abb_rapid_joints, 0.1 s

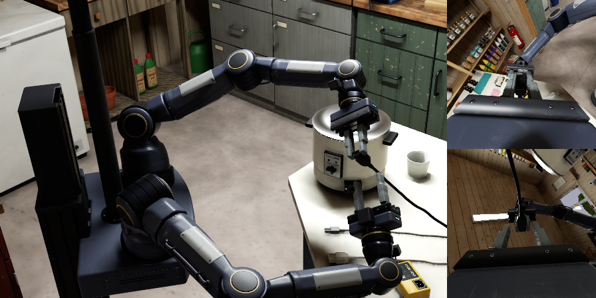R joints 58 84 79 62 22 81 -143, 581 -268 241, 14 86 50, -70 44 -57, 50. L joints -13 70 47 37 0 70 69, 568 -215 297, -20 -87 -44, -70 45 -56, 22. Torso joints 475. Base. Camera 121 -1418 1093, 9 85 -52, 99 -15 -7
T_ROB_R: MoveAbsJ [58.1,83.8,78.9,61.5,21.9,81.1,-142.6], vmax, fine, tool0;
T_ROB_R: g_MoveTo 49.6;
T_ROB_L: MoveAbsJ [-12.7,69.5,47.0,37.0,0.0,70.1,69.2], vmax, fine, tool0;
T_ROB_L: g_MoveTo 22.4;
Set_torso [475.4];
Set_base [0.0,0.0,0.0];

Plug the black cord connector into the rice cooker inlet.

T_ROB_R: MoveAbsJ [56.6,85.0,79.3,59.8,22.2,82.7,-142.8], vmax, fine, tool0;
T_ROB_L: MoveAbsJ [-12.7,69.5,47.0,36.9,0.0,70.2,69.2], vmax, fine, tool0;
T_ROB_L: g_MoveTo 0.0;
Set_base [0.1,-0.2,0.0];
